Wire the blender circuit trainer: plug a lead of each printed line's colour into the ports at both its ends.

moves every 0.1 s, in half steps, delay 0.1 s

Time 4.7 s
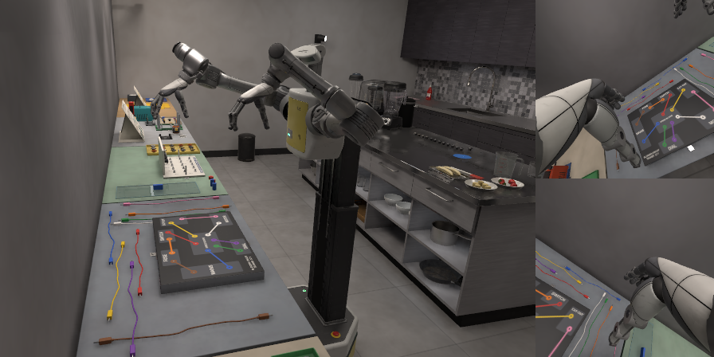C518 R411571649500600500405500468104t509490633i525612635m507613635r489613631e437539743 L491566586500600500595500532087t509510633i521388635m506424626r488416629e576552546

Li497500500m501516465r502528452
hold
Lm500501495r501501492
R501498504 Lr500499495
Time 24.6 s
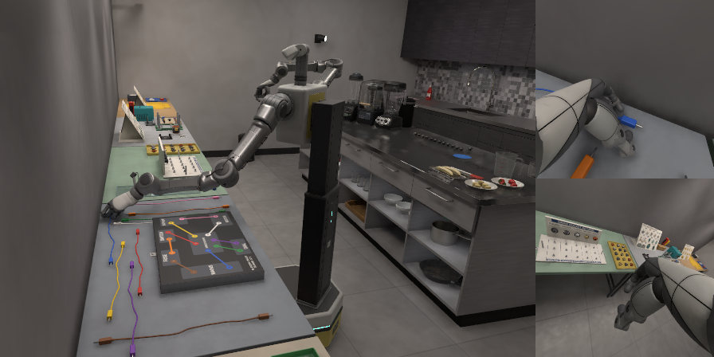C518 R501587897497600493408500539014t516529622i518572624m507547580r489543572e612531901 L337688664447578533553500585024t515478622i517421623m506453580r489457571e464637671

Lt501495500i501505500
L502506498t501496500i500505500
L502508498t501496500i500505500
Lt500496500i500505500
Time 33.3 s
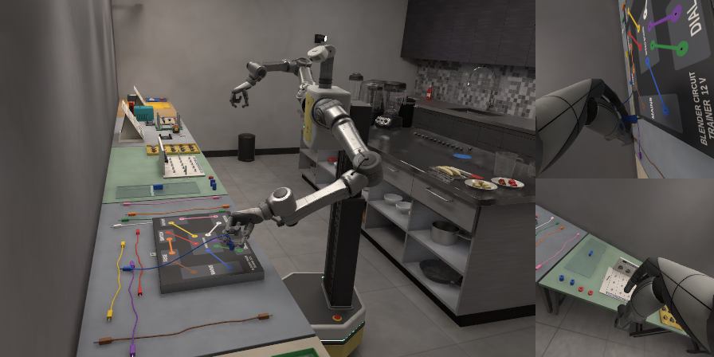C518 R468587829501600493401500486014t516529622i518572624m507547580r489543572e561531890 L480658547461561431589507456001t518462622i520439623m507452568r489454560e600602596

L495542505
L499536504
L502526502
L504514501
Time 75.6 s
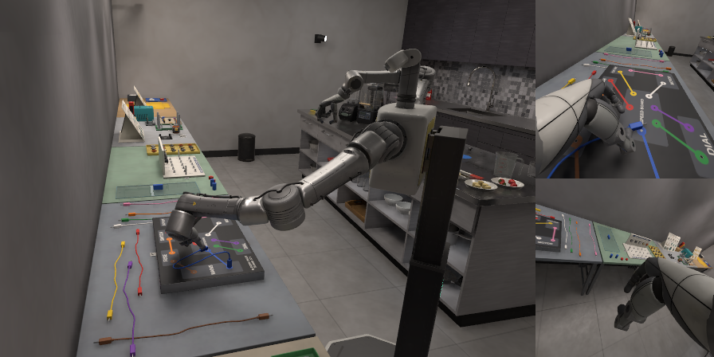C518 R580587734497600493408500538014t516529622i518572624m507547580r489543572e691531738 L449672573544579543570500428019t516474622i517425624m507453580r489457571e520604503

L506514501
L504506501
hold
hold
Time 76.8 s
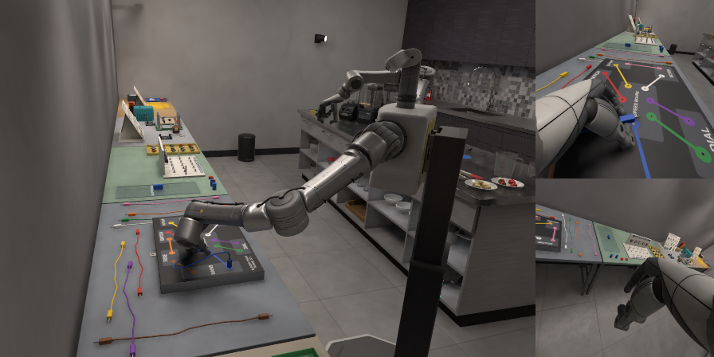C518 R580587734497600493408500538014t516529622i518572624m507547580r489543572e691531738 L453679576543580543570500429005t517465622i518434624m507453580r489457571e522608504

L502504500t501496500i501505500
Li501505500
Lt500495499i500505498
Lt502483493i503517490m500500497r500500498
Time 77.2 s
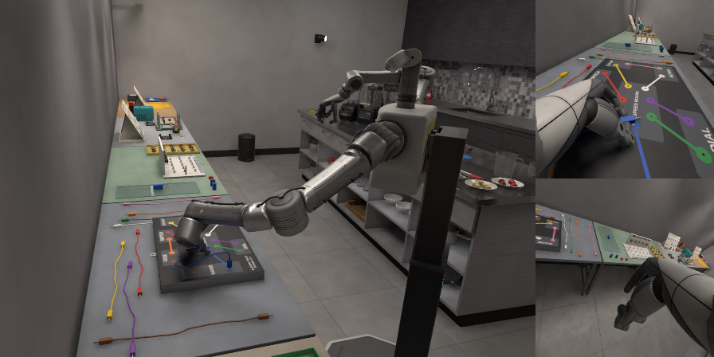C518 R580587734497600493408500538014t516529622i518572624m507547580r489543572e691531738 L453679576543580543570500429002t517463622i519437624m507453580r489457571e522608504

Lt503471486i505526481r500500497
Lt504468484i507528479m500500496r500500497
L502500500t504468484i506528480m500500497r500500497
L504482501500500502500t504468484i506529479m500500497r500500497
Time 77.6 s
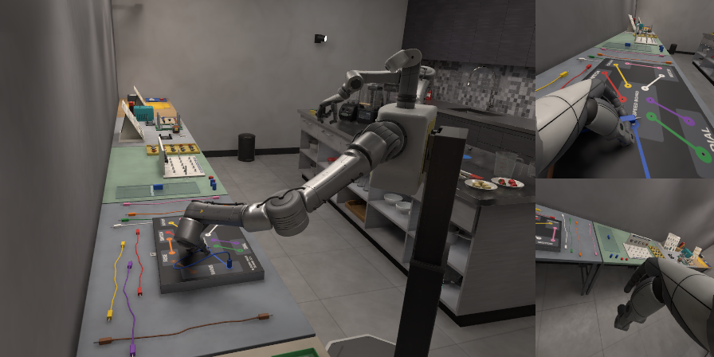C518 R580587734497600493408500538014t516529622i518572624m507547580r489543572e691531738 L453680576543580542570500429000t518462621i520439623m507453577r489457568e522608504

L504458501495500505500t504468483m500500497r500500497
L506436501485498516500t504470485i506528481m500500497r500500497
L508428501475498528500t503475489i505524485m500500497r500499497
L512432502470498533500t502479491i504520488m500500497r500499497e500406457
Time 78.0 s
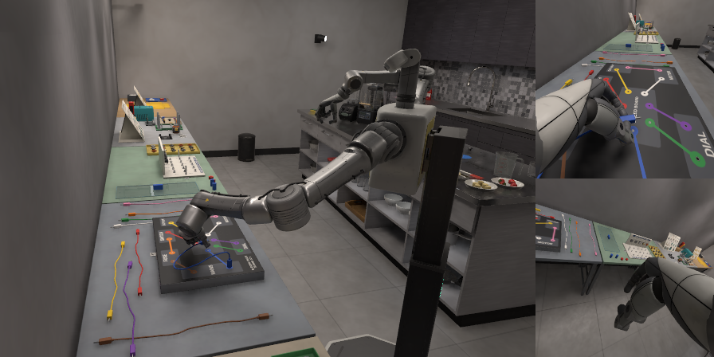C518 R579587734497600493408500538014t516529622i518572624m507547580r489543572e691531738 L453671576536586536571500429000t518461622i519438623m507453573r489456564e523602498

L511440504470498533500t503476488i505523485m500500497r500499497e499416469
L511448508472498532500t503472486i506525482m500500497r500499498e504448480
L509456508472498530500t504469484i507528480m500499498
L509460506470498529500t504468482i507529478m500499498r500498499
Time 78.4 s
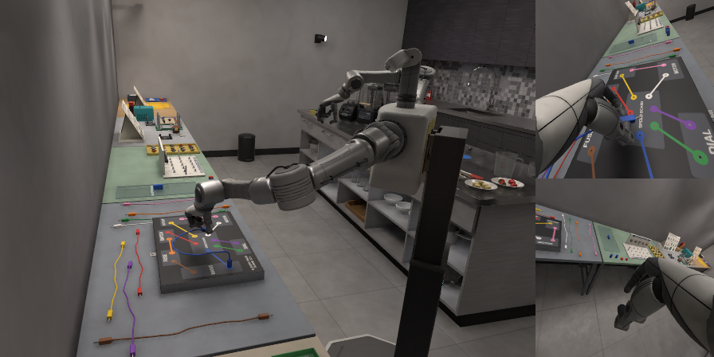C518 R580587734497600493408500538014t516529622i518572624m507547580r489543572e691531738 L455659577514598516572501430000t518462622i519438623m507453569r489455561e524585491

L509460504470498533500t504468482
L511468504464496540500t504468482m500499499
L511482506460496544500t504468483
L511498506455496545500t504468482
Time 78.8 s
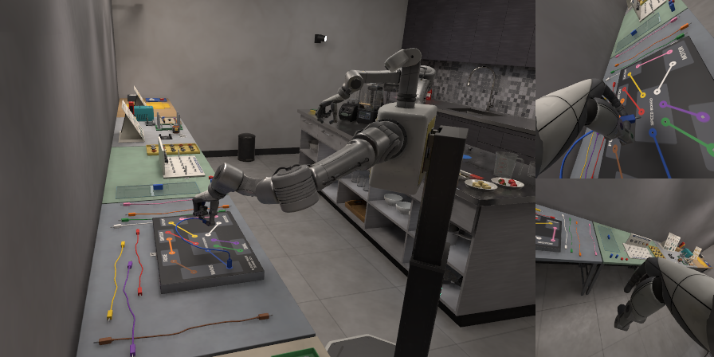C518 R580587734497600493408500538014t516529622i518572624m507547580r489543572e691531738 L456652577484598487573503432000t518461622i519438623m507451567r489453560e525587490

L511512506453496544500t504468482
L511522506453494544500t504468482
L509532506453494544500t504468482
L509550504456494543500t504468482
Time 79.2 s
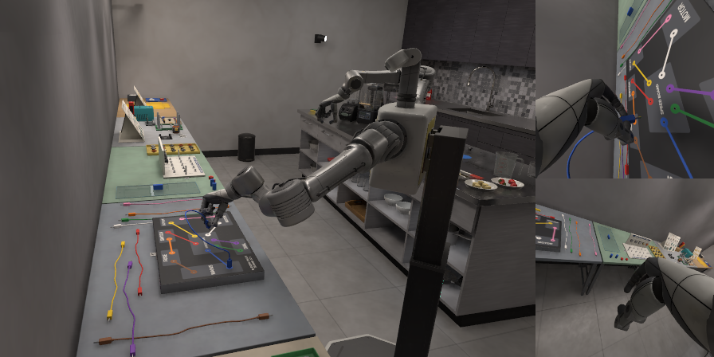C518 R580587734497600493408500538014t516529622i518572624m507547580r489543572e691531739 L456655577459582460574504433000t518461622i519438623m507451567r489453560e524598496

L508564503459496537500t504468482e495576560
L506558501473498524500t504468482
L502544500t504468482
L503530496t504468482
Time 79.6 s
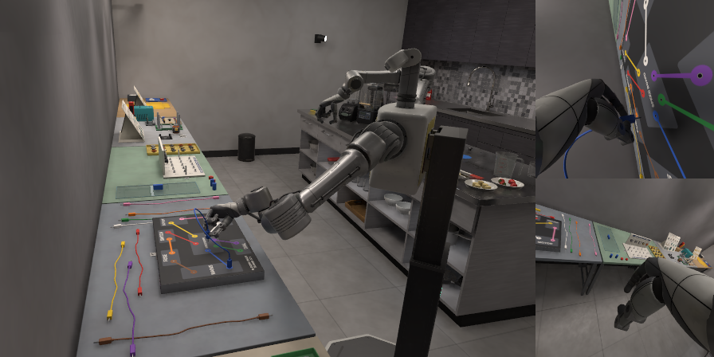C518 R580587734497600493408500538014t516529622i518572624m507547580r489543572e691531738 L457665577445560442575505434000t518461622i519438623m507451567r489453560e523612506

L503518496t503473486i506526482r500500499
L500508498t502478490i504521487m500499498r500499498
Lt501483493i503516491
Lt501486494i503514493m500500499
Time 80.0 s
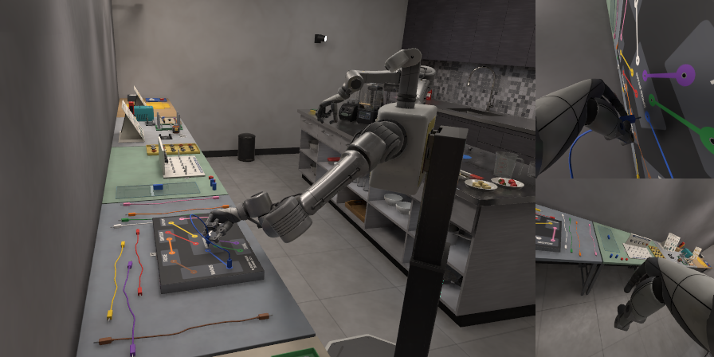C518 R580587734497600493408500538014t516529622i518572624m507547580r489543572e691531738 L457669577445560442575505434001t518461622i519438623m507451566r489453559e524615507

Lt501486494m500501501r500500501
Lt501486494
Lt501486494
Lt501486494i499514492m500500501r500501501
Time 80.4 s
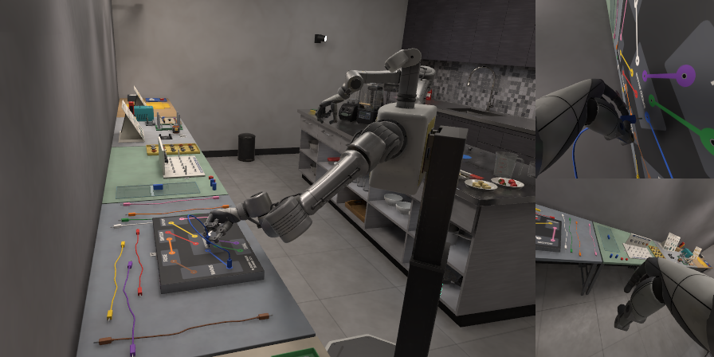C518 R580587734497600493408500538014t516529622i518572624m507547580r489543572e691531738 L457669577445560442575505434000t518461622i522438624m507451567r489453560e524615507

L502498498t501486494
L503502496503500505500
L505508495510500512500
L505510495512500510500
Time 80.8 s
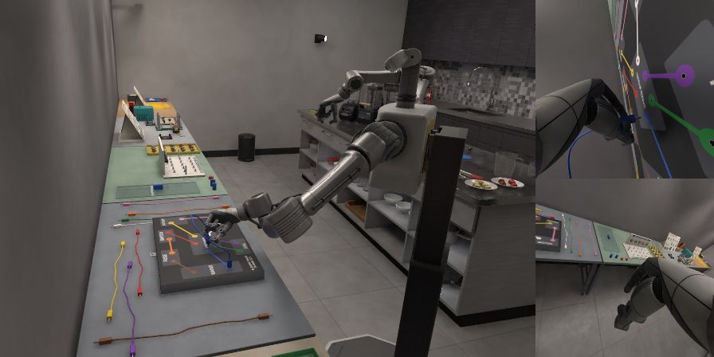C518 R580587734497600493408500538014t516529622i518572624m507547580r489543572e691531738 L457670577443560444575510434001t518462622i519438623m507451567r489454560e526616506

L503510496507500505500t502483494i503515492
L500508498t502485494i503514493
L502508500t502485494
L502506500t502485494
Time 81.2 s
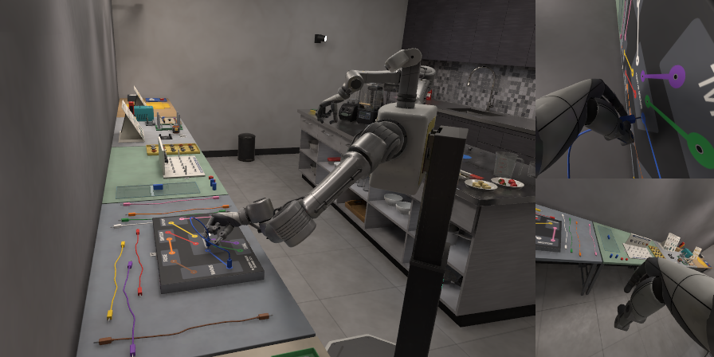C518 R580587734497600493408500538014t516529622i518572624m507547580r489543572e691531738 L457671576441560446574514435001t518462622i519438623m507451567r489454560e527618506

L502506498
L502506498
L502506498t502484494i502515492
Lt502480492i502518489
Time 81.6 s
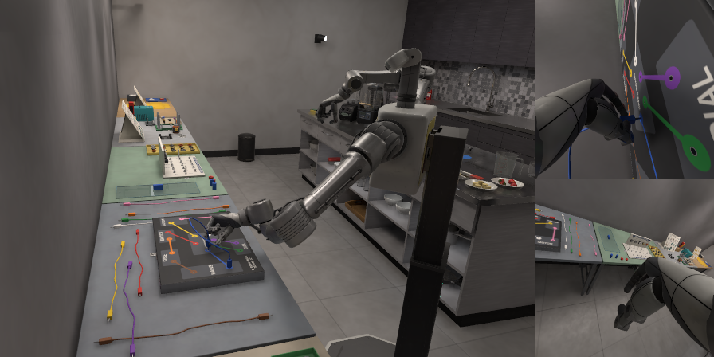C518 R580587734497600493408500538014t516529622i518572624m507547580r489543572e691531738 L457672577441560446574514435001t518462621i521438623m507451567r489454560e527618506

Lt503478490i502522486
L501502496t503474488i500525483
Lt503471485i503528480
Lt504468483i506530478
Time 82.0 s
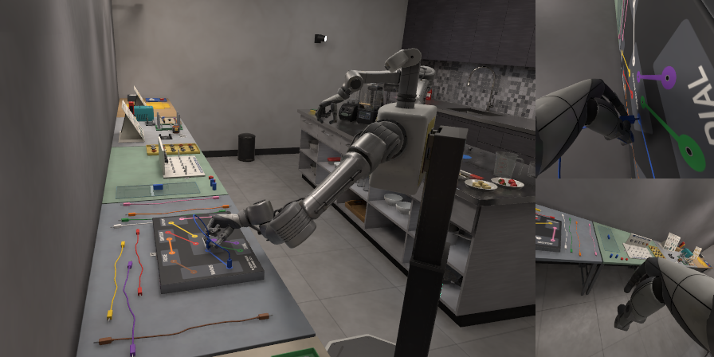C518 R580587734497600493408500538014t516529622i518572624m507547580r489543572e691531739 L457673577441560446574513435000t518461622i519438623m507451567r489454560e527619506

Lt504467482
Lt503472486i505526482r500499499
L498502498t502477490i504522487m500499498r500499498
L499510496t502483493i503517490
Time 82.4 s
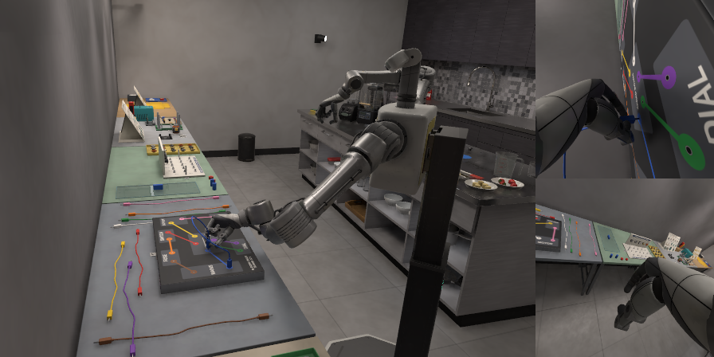C518 R580587734497600493408500538014t516529622i518572624m507547580r489543572e691531738 L457673577441560446574513435000t518461622i520438623m507451567r489453560e527619506

L499516494t502481493i503518490m500500499
L497520491t502478490i504521487r500500501
L497518491t503474488i505524485m500501501e499502504
L497520491t503472486i505527482e499502504
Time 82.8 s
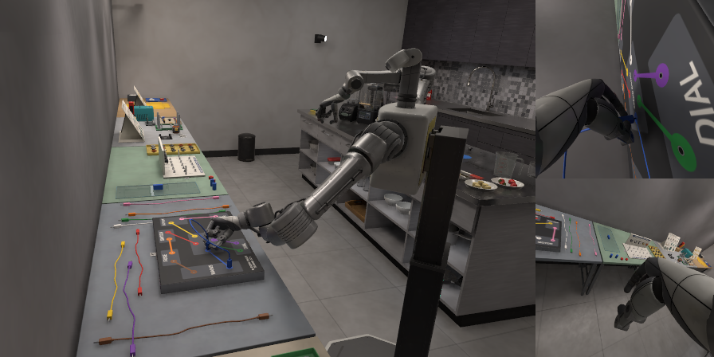C518 R580587734497600493408500538014t516529622i518572624m507547580r489543572e691531739 L457675576441560446574514435001t518462622i519438623m507451566r489453559e528619506

L499516492t504469484i506529479m500500501e500502502
L501514492t504467483i507530478
Lt504468483
Lt504468483
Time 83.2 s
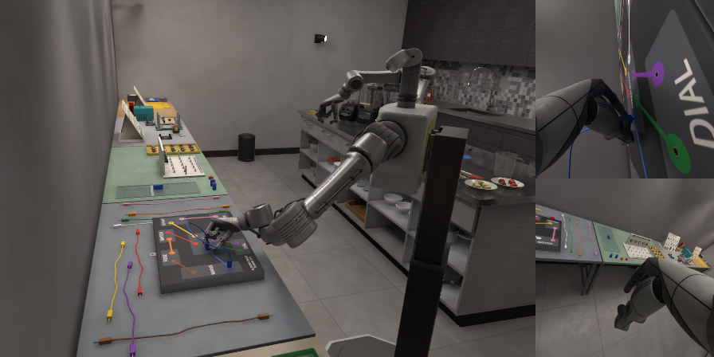C518 R580587734497600493408500538014t516529622i518572624m507547580r489543572e691531739 L456676576441560446574514434000t518461621i519438623m507451567r489453560e527619507

Lt504468483
Lt504468483
L499514492t504468483
L499518492t504468483
L498520489t504468483
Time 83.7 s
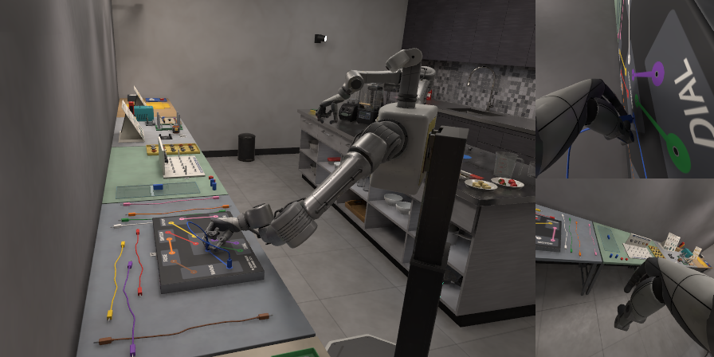C518 R580588734497600493408500538014t516529622i518572624m507547580r489543572e690531739 L456676576441560446574514434000t518461621i519438623m507451567r489453560e527619507

L498522489t504468483
Lt504468484
L498516487t504468484
Lt504468484
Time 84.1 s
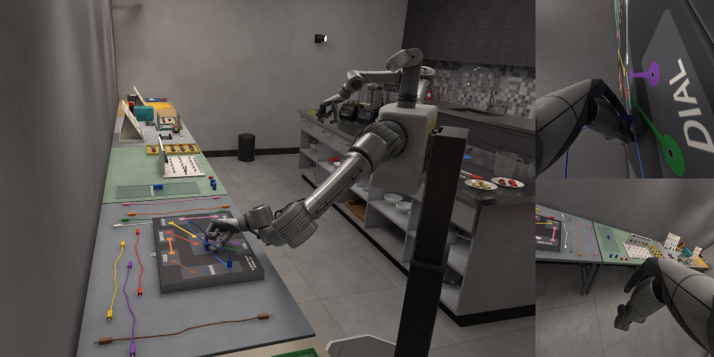C518 R580588734497600493408500538014t516529622i518572624m507547580r489543572e690532739 L456677576441560446574514434000t518461621i519438623m507451567r489453560e528620507

Lt504468484
Lt504468484
L499510492t504468484
L501502496t504468484
L502498498t504468483
L502494498t504468483
L502496498t504468483
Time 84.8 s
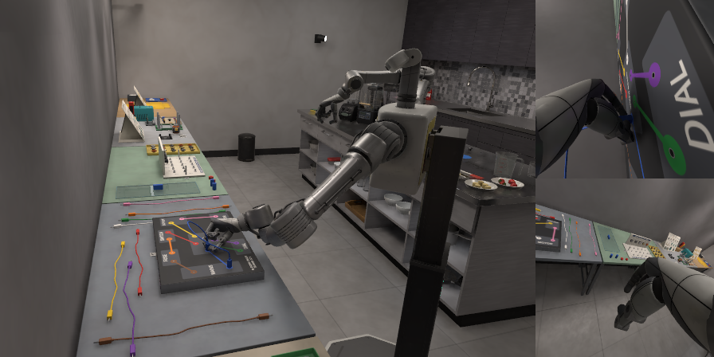C518 R579587734497600493408500538014t516529622i518572624m507547580r489543572e691531739 L456677576442561446574513435000t518461621i519438623m507451567r489453560e528620507

L502500498t504468483
L502502498t504468483
Lt503471485i506528481
Lt502476489i505524485m500500499r500500499
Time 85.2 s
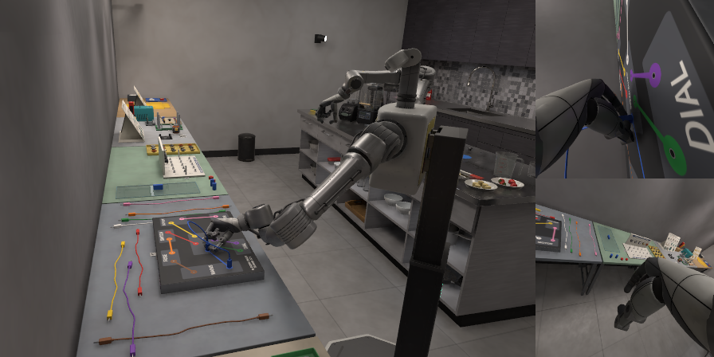C518 R580587734497600493408500538014t516529622i518572624m507547580r489543572e691531738 L457677576441560446574514435000t518461622i519438623m507451567r489453560e528620507

Lt502478490i505522487
L500498498t503474487i506526483r500501500
Lt503474487m500500501
Lt503474487i506526483
Lt503474487
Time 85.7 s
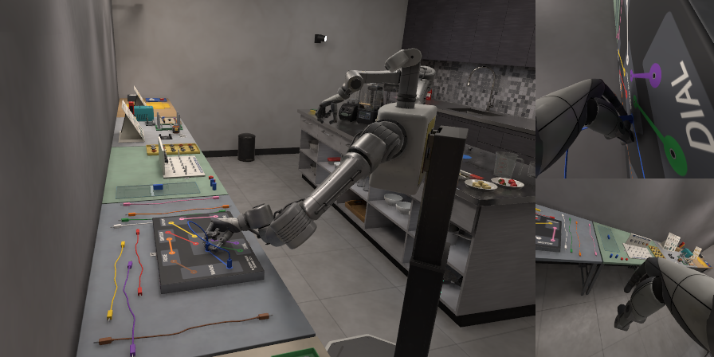C518 R580587734497600493408500538014t516529622i518572624m507547580r489543572e691531738 L456677576441560446574513435000t518461622i519438623m507451567r489454559e528620507

Lt503474487
L502500498t501486495i503514493
L502502498t500499500i500501500
Lt500501500i499500500
L502504498i499499500
Lt500501499
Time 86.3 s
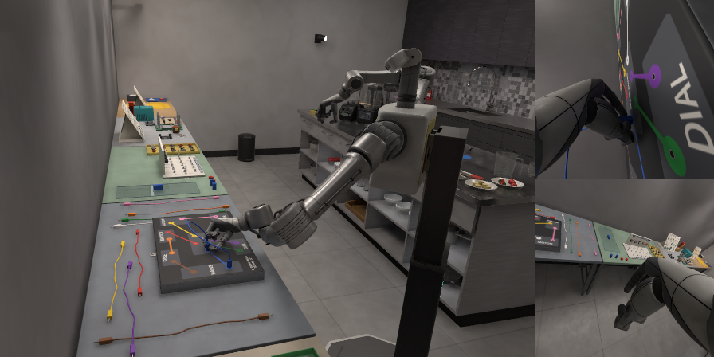C518 R580587734497600493408500538014t516529622i518572624m507547580r489543572e691531738 L457677576441560446574514435002t518463622i519436624m507451567r489454559e528620507

Li500499499
Lt499505500i499496499
Lt499510500i499490499m500501505r500502505
Lt498510501i498488500m500501506r500503508
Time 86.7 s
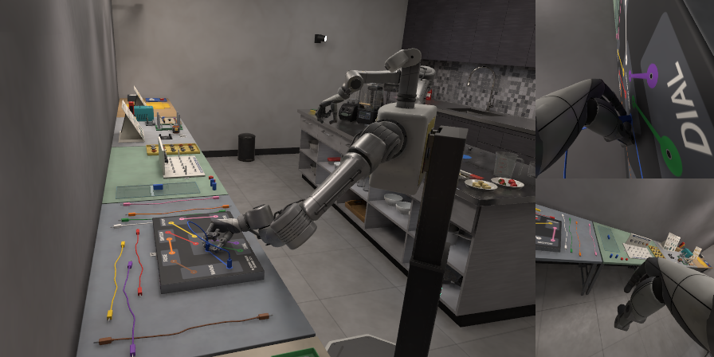C518 R580587734497600493408500538014t516529622i518572624m507547580r489543572e691531738 L457678576441560446574513435006t517465622i518434623m507451567r489454560e528620507

Li499493500m500500506r500502508
Lm499500507r500501506
Lt500501500r500500504
Lm500501505r500500503
